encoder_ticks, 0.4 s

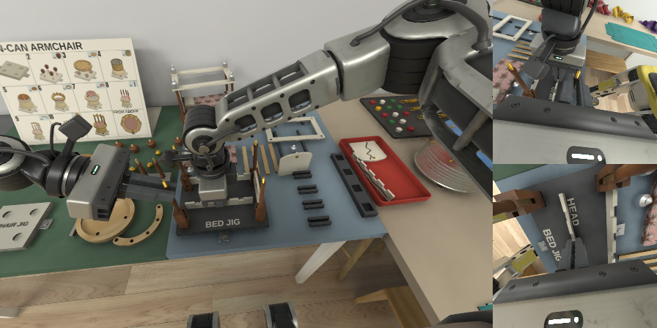R joints 98 6 -114 99 -85 67 1, 364 27 40, 0 -1 -100, 100 -1 0, 4. L joints 83 75 -100 127 -40 38 -74, 324 107 151, -1 -89 -46, -100 1 0, 8. Torso joints 373. Base. Head -6 49. Camera 117 -9 444, 66 -7 -75, -11 -99 0
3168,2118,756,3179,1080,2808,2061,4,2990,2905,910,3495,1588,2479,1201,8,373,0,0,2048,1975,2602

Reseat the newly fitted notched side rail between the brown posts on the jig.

3166,2114,753,3175,1081,2812,2061,0,2980,2901,908,3490,1588,2474,1190,0,373,0,0,2048,1975,2602
